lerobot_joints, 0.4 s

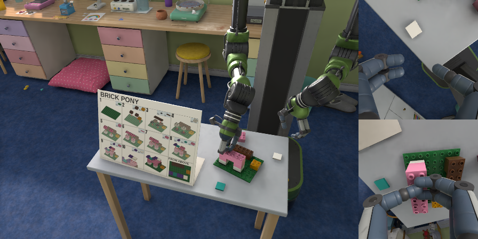R joints -11 -1 98 -22 -62 -146, 519 -172 75, 2 0 -100, -94 33 -2, 0, tips 0 -2 125, 12 3 126, -12 2 126. L joints -19 -7 108 38 -110 68, 376 50 94, 15 -7 -99, -74 -67 -6, 43, tips 0 31 129, 12 -29 131, -12 -29 131. Torso joints 644. Base. Camera 1244 -96 848, -72 -26 -65, -30 95 -5
{"right_j1.pos": -10.9, "right_j2.pos": -0.9, "right_j3.pos": 98.2, "right_j4.pos": -21.6, "right_j5.pos": -62.2, "right_j6.pos": -145.5, "right_grip.pos": 0, "right_thumb_x.pos": 0.0, "right_thumb_y.pos": -2.0, "right_thumb_z.pos": 125.5, "right_index_x.pos": 11.5, "right_index_y.pos": 2.9, "right_index_z.pos": 125.7, "right_middle_x.pos": -11.5, "right_middle_y.pos": 2.5, "right_middle_z.pos": 125.8, "left_j1.pos": -19.0, "left_j2.pos": -7.0, "left_j3.pos": 108.1, "left_j4.pos": 37.7, "left_j5.pos": -109.6, "left_j6.pos": 68.4, "left_grip.pos": 34, "left_thumb_x.pos": 0.0, "left_thumb_y.pos": 30.7, "left_thumb_z.pos": 129.5, "left_index_x.pos": 11.5, "left_index_y.pos": -29.5, "left_index_z.pos": 130.9, "left_middle_x.pos": -11.5, "left_middle_y.pos": -29.4, "left_middle_z.pos": 130.6, "t1.pos": 643.5, "forward.pos": 0.0, "left.pos": 0.0, "turn_left.pos": 0.0}

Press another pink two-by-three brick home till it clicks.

{"right_j1.pos": -11.1, "right_j2.pos": 0.4, "right_j3.pos": 100.4, "right_j4.pos": -21.9, "right_j5.pos": -66.4, "right_j6.pos": -145.4, "right_grip.pos": 0, "right_thumb_x.pos": 0.0, "right_thumb_y.pos": -3.2, "right_thumb_z.pos": 127.0, "right_index_x.pos": 11.5, "right_index_y.pos": 5.8, "right_index_z.pos": 129.3, "right_middle_x.pos": -11.5, "right_middle_y.pos": 4.3, "right_middle_z.pos": 129.0, "left_j1.pos": -19.0, "left_j2.pos": -7.1, "left_j3.pos": 108.5, "left_j4.pos": 37.7, "left_j5.pos": -109.7, "left_j6.pos": 68.5, "left_grip.pos": 34, "left_thumb_x.pos": 0.0, "left_thumb_y.pos": 30.3, "left_thumb_z.pos": 129.3, "left_index_x.pos": 11.5, "left_index_y.pos": -29.6, "left_index_z.pos": 130.8, "left_middle_x.pos": -11.5, "left_middle_y.pos": -29.0, "left_middle_z.pos": 130.9, "t1.pos": 643.1, "forward.pos": 0.1, "left.pos": 0.0, "turn_left.pos": 0.0}
